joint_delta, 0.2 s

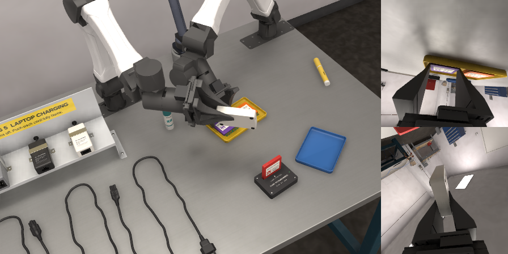R joints 6 0 131 -41 51 19, 485 -136 212, 70 71 0, -67 67 32, 18. L joints 64 35 86 45 128 69, 323 -74 17, 64 10 -76, -16 99 0, 56. Camera 1064 -492 918, -62 27 -73, 50 86 -11

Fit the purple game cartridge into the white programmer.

R500500501500501500490 L500499492517499500490
